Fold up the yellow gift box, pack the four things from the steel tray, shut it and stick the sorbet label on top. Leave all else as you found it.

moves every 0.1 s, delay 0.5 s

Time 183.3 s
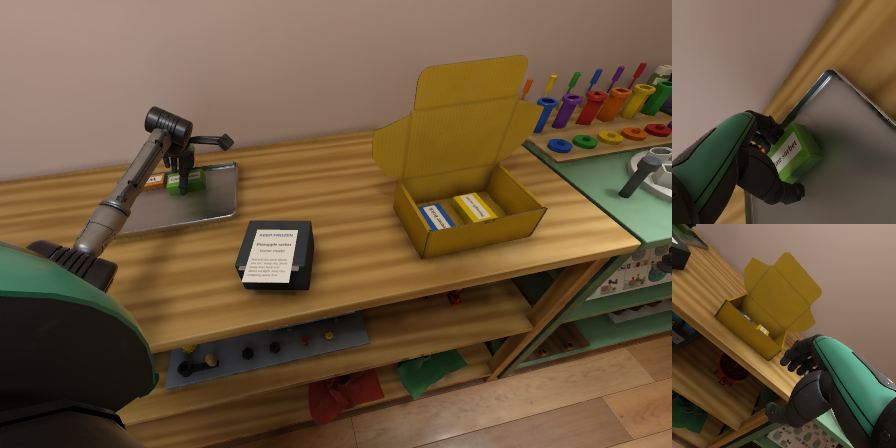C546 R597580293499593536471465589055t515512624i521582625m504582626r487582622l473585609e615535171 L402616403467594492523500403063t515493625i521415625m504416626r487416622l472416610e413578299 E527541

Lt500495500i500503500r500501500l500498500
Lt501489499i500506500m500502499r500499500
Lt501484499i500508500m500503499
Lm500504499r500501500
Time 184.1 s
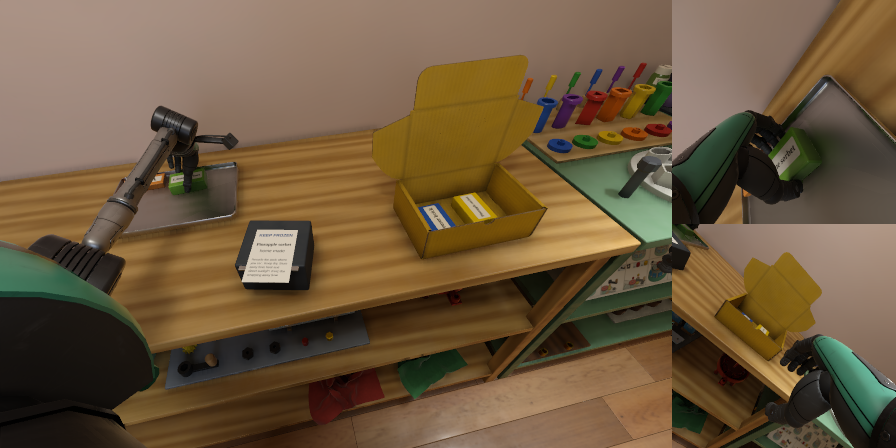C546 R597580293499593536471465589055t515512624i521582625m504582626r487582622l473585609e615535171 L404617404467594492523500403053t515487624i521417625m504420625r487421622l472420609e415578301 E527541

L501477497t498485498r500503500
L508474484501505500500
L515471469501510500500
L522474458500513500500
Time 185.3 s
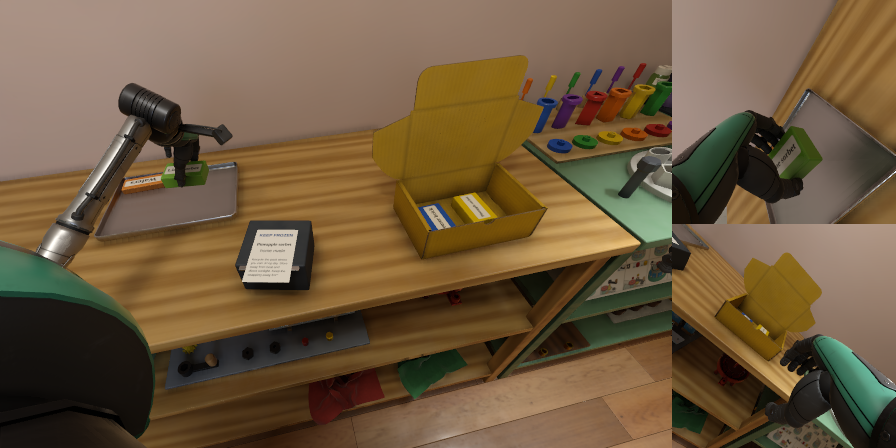C546 R597580293499593536471465589055t515512624i521582625m504582626r487582622l473585609e615535171 L419597381466594502498501400051t516487625i521420626m504422626r487422621l472423609e402582284 E527541

L551495478499513500500
L552495481499513500500
L553496483499513499500
L553496486499513499500
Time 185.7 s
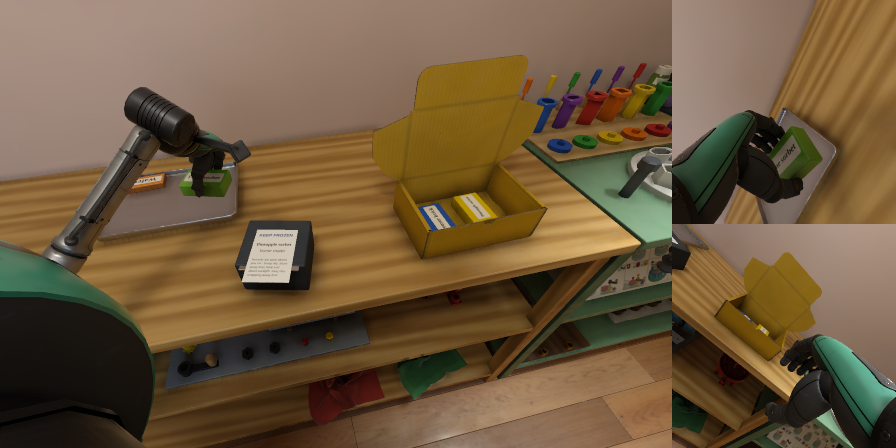C546 R597580293499593536471465589055t515512624i521582625m504582626r487582622l473585609e615535171 L437593368466594508480501402051t516487625i521420626m504422626r487422621l472423609e403584280 E527541

L553496488500513500500
L554496491500513500500
L554497492500513499500
L554498494500513499500
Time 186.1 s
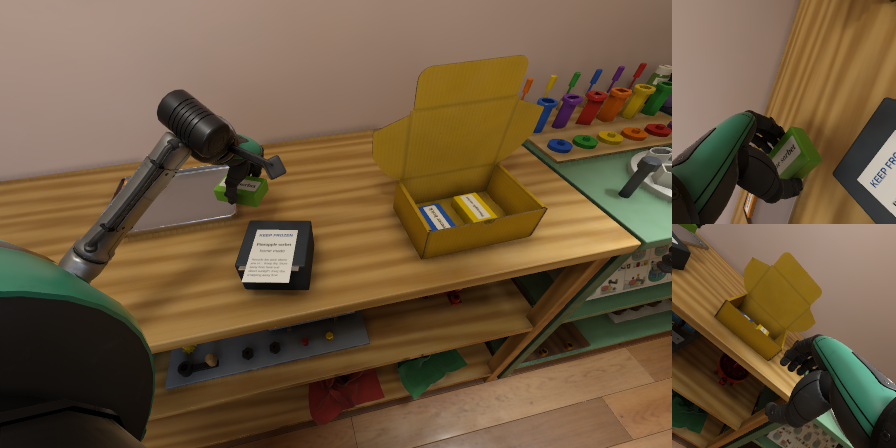C546 R597580293499593536471465589055t515512624i521582625m504582626r487582622l473585609e615535171 L458591360468594513462500408051t515487625i521420626m504421626r487422622l472423609e406585284 E527541

L554498495500513499500
L554498498500513499500
L554499499500513499500
L554499500500513499500
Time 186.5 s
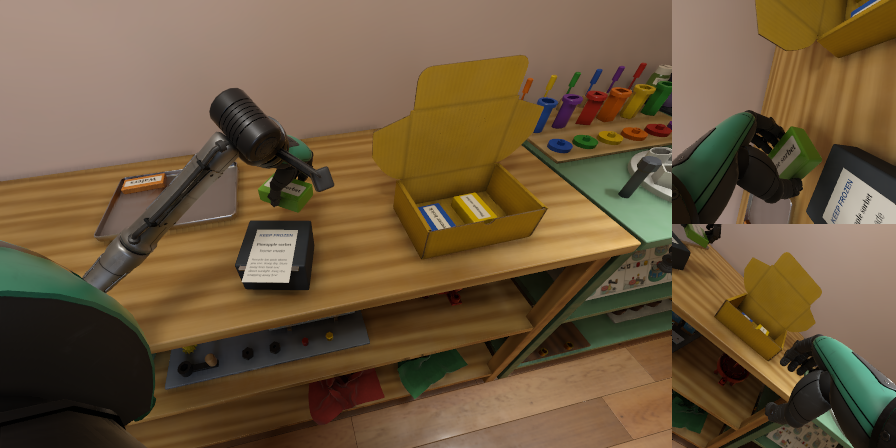C546 R597580293499593536471465589055t515512624i521582625m504582626r487582622l473585609e615535171 L480590356471594519446500416051t515487625i521420626m504421626r487422622l472423609e415586293 E527541

L554499501500513499500
L554499503500512499500
L554500505500513499500
L554500506500513500500
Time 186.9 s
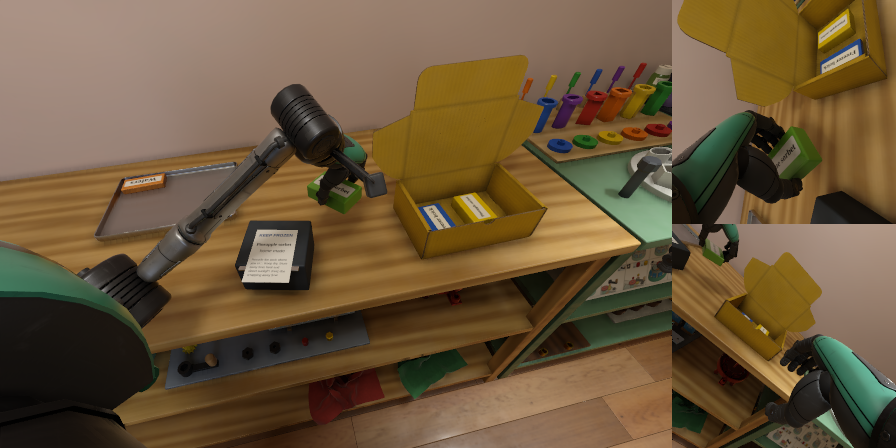C546 R597580293499593536471465589055t515512624i521582625m504582626r487582622l473585609e615535171 L503589355475594524431500428051t515487625i521420626m504421626r487422622l472423609e430587300 E527541

L553500507500513500500
L553501508500513499500
L553502510500513498500
L553502511500513499500
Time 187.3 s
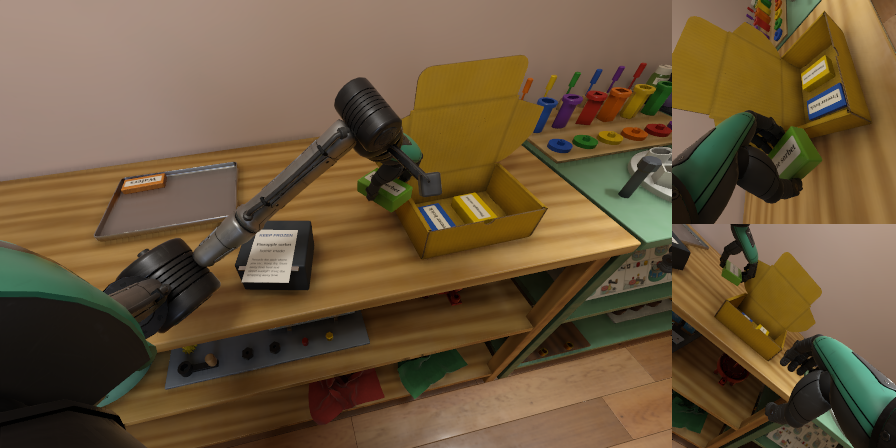C546 R597580293499593536471465589055t515512624i521582625m504582626r487582622l473585609e615535171 L525589356480594528419500441051t515487625i521420626m504421626r487422622l472423609e446585306 E527541

L552502512500513499500e533475509
L551504515500513499500e532472507
L546506517500511498500e533474502
L530504510500507498500
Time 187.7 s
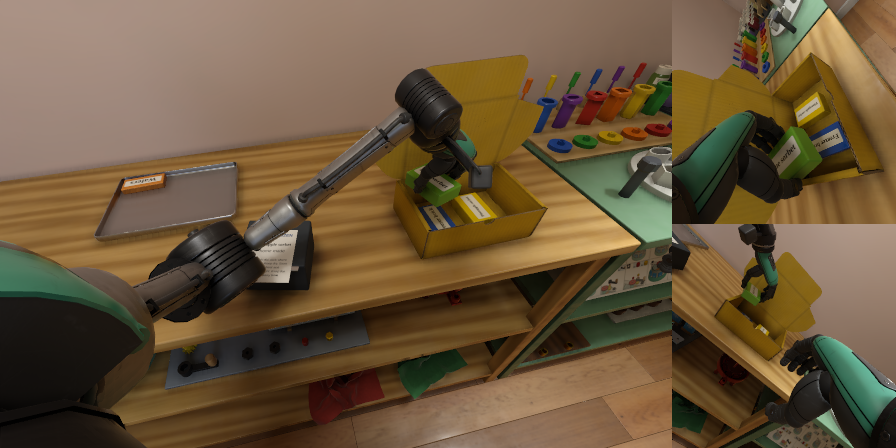C547 R597580293499593536471465589055t515512624i521582625m504582626r487582622l473585609e615535171 L548590359485594531410499457051t515487625i521420626m504421626r487422622l472423609e462580309 E527541

hold
L500500501501501499500
hold
L499500500
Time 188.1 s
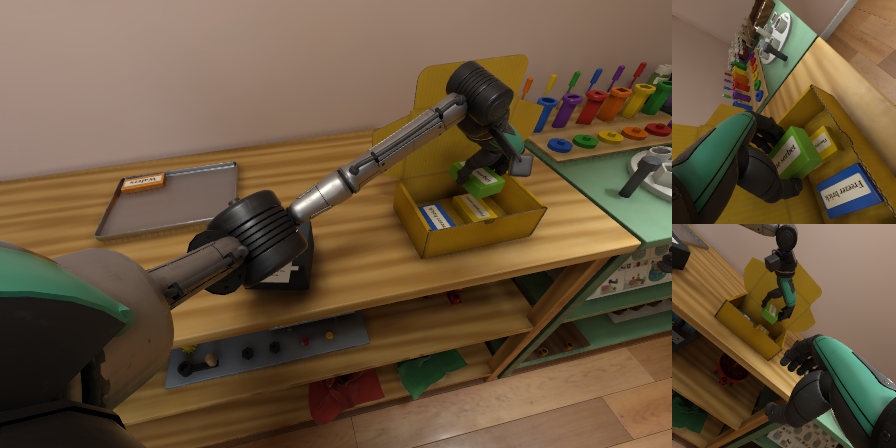C547 R597580293499593536471465589055t515512624i521582625m504582626r487582622l473585609e615535171 L569591364490594533403499474051t515487625i521420626m504421626r487422622l472423609e477569311 E527541

L500502500
L500511500
L500522500
L499528500
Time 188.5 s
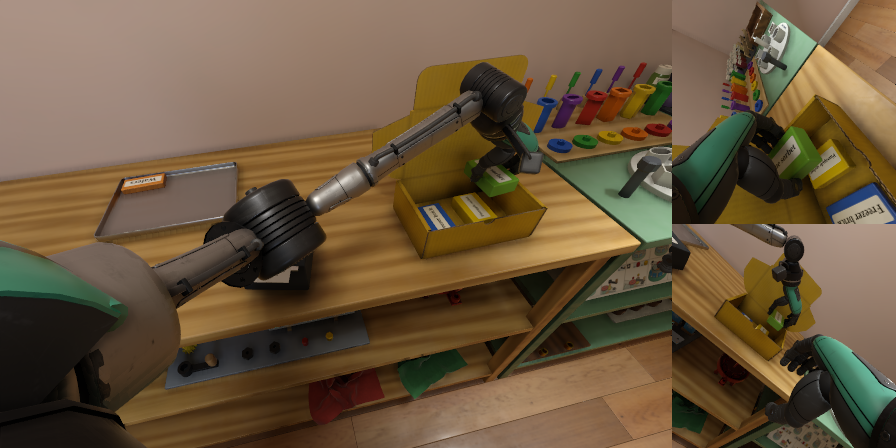C546 R597580293499593536471465589055t515512624i521582625m504582626r487582622l473585609e615535171 L572592365492594534403500477051t515487625i521420626m504422626r487422622l472423609e479568310 E527541

L499527500
L499524500
L500518499
L500510499
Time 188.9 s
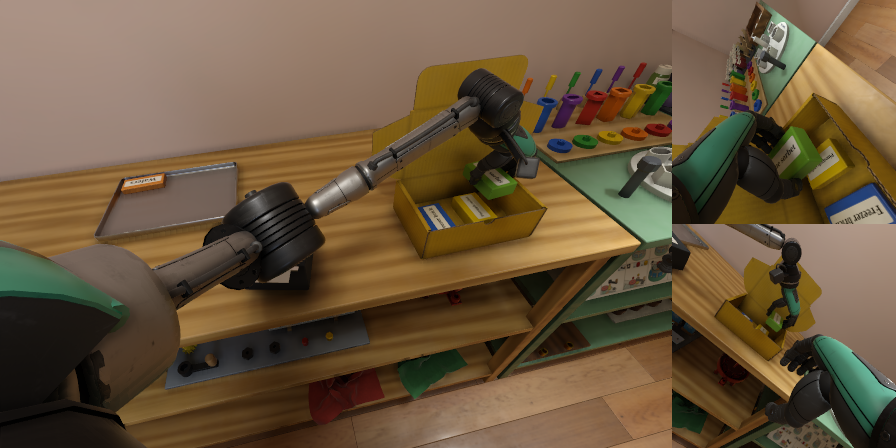C546 R597580293499593536471465589055t515512624i521582625m504582626r487582622l473585609e615535171 L572596366492594534403500477051t515487625i521420626m504422626r487422622l472423609e478570310 E527541

hold
hold
hold
L500500500
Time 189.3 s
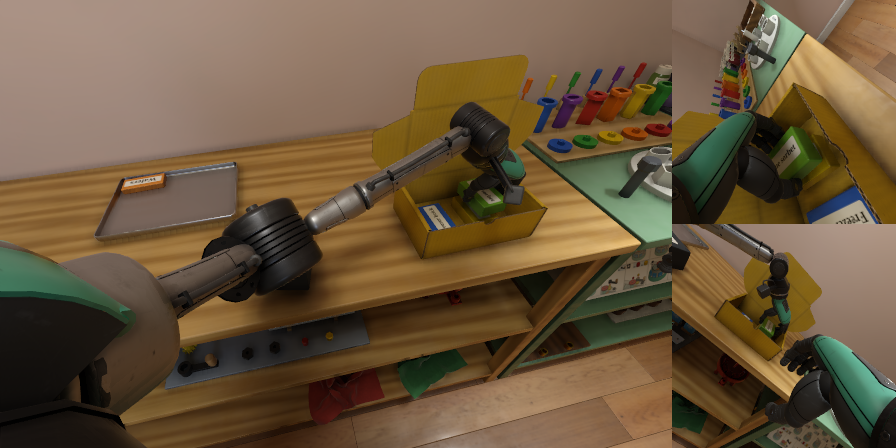C547 R597580293499593536471465589055t515512624i521582625m504582626r487582622l473585609e615535171 L572606365492594534403500477051t515487625i521420626m504422626r487422622l472423609e478573308 E527541

L500503500
L500505500
L500505500
L500505499
L500506499
L500499500
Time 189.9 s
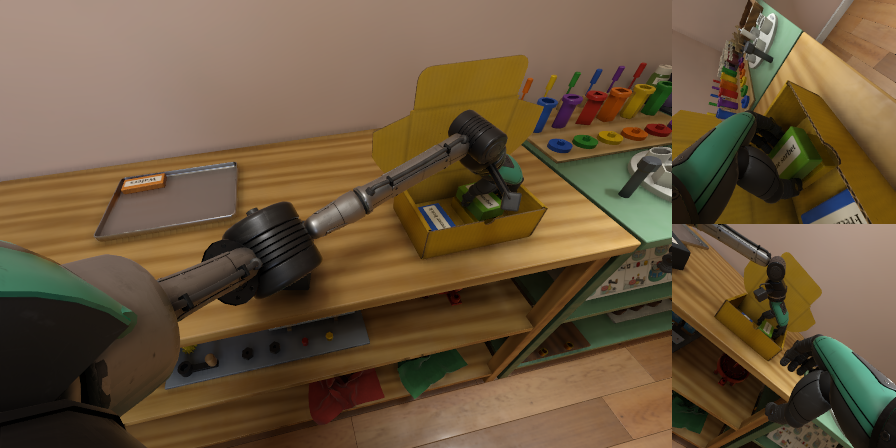C547 R597580293499593536471465589055t515512624i521582625m504582626r487582622l473585609e615535171 L572608366492594534403500477051t515487625i521420626m504422626r487422622l472423609e478574307 E527541

hold
hold
hold
hold
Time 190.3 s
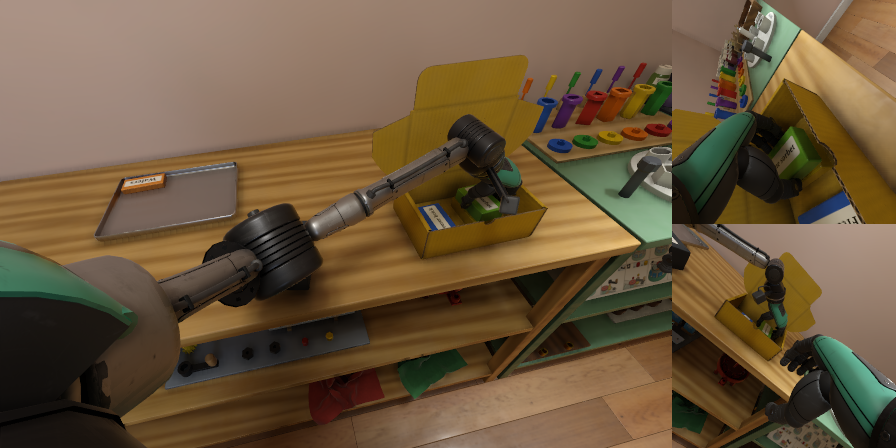C546 R597580293499593536471465589055t515512624i521582625m504582626r487582622l473585609e615535171 L572609366492594534403500477051t514487625i521420626m504422626r487422622l472423609e478574307 E527541

hold
L500499500t499488499i500502500m500507499r500503500
L500498500t500496500i500501500m500502500r500501500
Lt500501500i500499500m500499500r500499500l500499500
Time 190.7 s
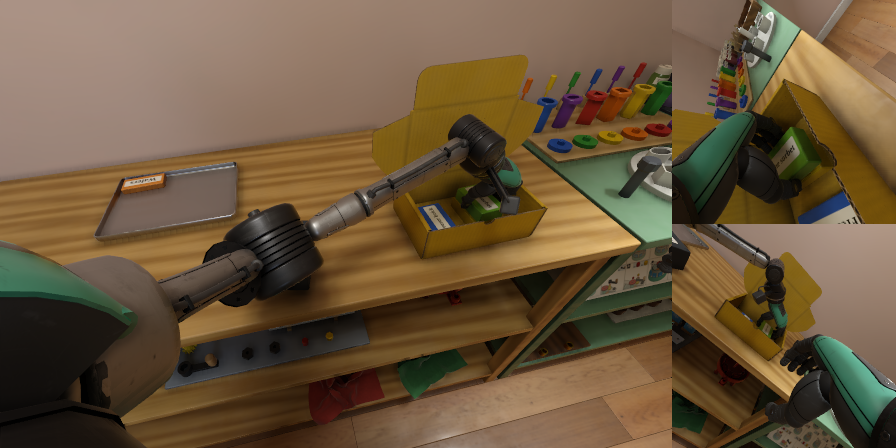C547 R597580293499593536471465589055t515512624i521582625m504582626r487582622l473585609e615535171 L572609366492594534403500477051t514487625i521420626m504422626r487422622l472423609e478574307 E527541

L500494499t500501500i500499500m500499500r500499500l500498500
L500475500t500502500i500498500m500498500r500498500l500497500
L497457499t500502500i500497500m500498500r500497500l500497500
L479460496t500505500i500494500m500493500r500492500l500493500
L459476491t500507500i500492500m500491500r500490500l500490500
L447488490t501506500
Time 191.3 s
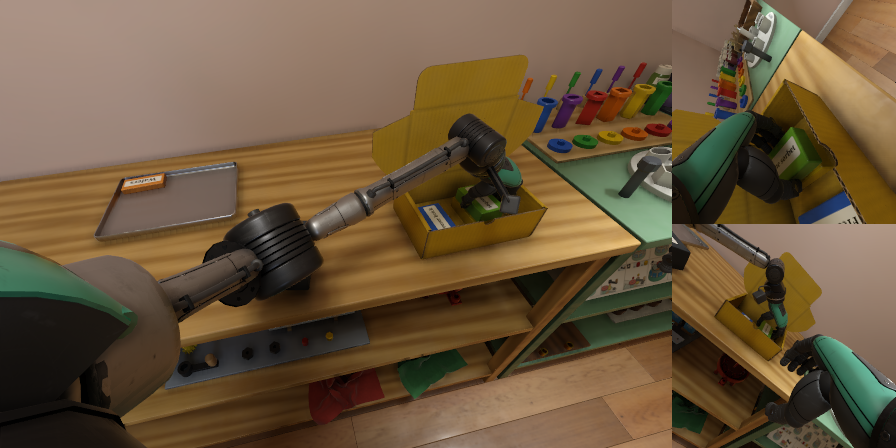C547 R597580293499593536471465589055t515512624i521582625m504582626r487582622l473585609e615535171 L572609366492594534403500477054t514489625i521419626m504420626r487421622l472423609e478574307 E527541

L445492490l501496499
L445495490l500497499
L445496490l500497499
L444497491
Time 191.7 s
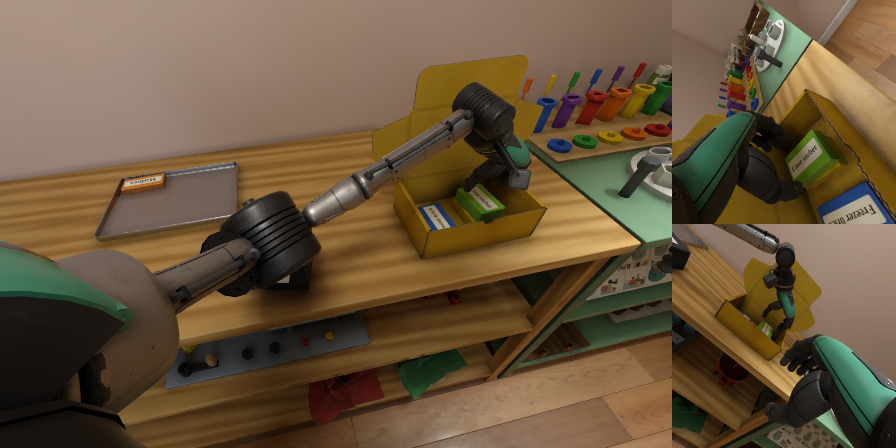C546 R597580293499593536471465589055t515512624i521582625m504582626r487582622l473585609e615535171 L567595365492594534403500477062t514492625i521415626m504416626r487416622l472417610e471574311 E527541

L444498492
L444499493t500499500
L444499494
L444499495499498501500
